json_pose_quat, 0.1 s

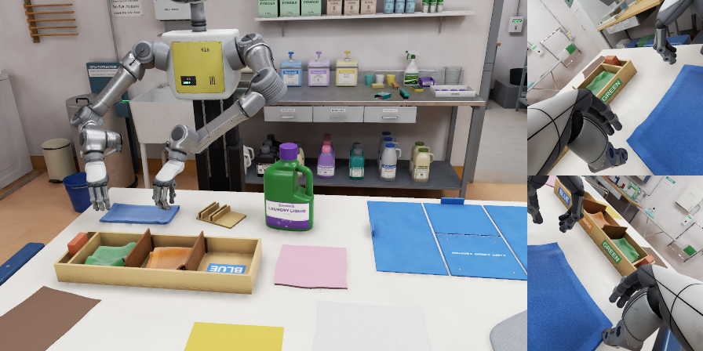R 658 -228 70, 0 0 -100, 92 39 0, 42, tips 14 22 134, 25 80 135, 7 80 135, -12 81 132. L 660 0 80, 0 0 -100, -94 35 0, 30, tips 15 -28 134, 24 -73 136, 6 -74 135, -11 -74 131. Base. Camera 1940 532 746, -91 -14 -40, -13 99 -4
{"right": {"position": [0.658, -0.228, 0.070], "rotation": [0.000, -0.551, -0.834, 0.000], "gripper": 0.042, "thumb": [0.014, 0.022, 0.134], "index": [0.025, 0.080, 0.135], "middle": [0.007, 0.080, 0.135], "ring": [-0.012, 0.081, 0.132]}, "left": {"position": [0.660, 0.000, 0.080], "rotation": [0.001, -0.571, 0.821, -0.001], "gripper": 0.030, "thumb": [0.015, -0.028, 0.134], "index": [0.024, -0.073, 0.136], "middle": [0.006, -0.074, 0.135], "ring": [-0.011, -0.074, 0.131]}, "base": [0.000, 0.000, 0.000]}

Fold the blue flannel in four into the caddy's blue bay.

{"right": {"position": [0.644, -0.210, 0.078], "rotation": [0.001, -0.460, -0.888, 0.000], "gripper": 0.058, "thumb": [0.012, 0.013, 0.134], "index": [0.025, 0.088, 0.135], "middle": [0.007, 0.089, 0.135], "ring": [-0.012, 0.089, 0.132]}, "left": {"position": [0.642, 0.024, 0.104], "rotation": [0.000, -0.542, 0.840, 0.000], "thumb": [0.015, -0.027, 0.134], "middle": [0.006, -0.075, 0.135]}}
